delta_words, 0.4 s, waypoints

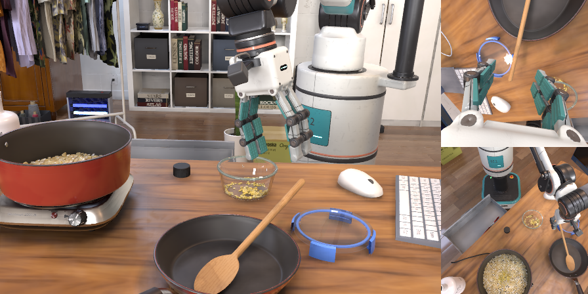R 97 258 703, 24 97 -8, -73 23 64, 77. Camera 503, 0 35 94, 100 -1 0

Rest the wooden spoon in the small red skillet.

R right 22 up 46 away 44 tipnear 7 cw 4 tipleft 10 open 13
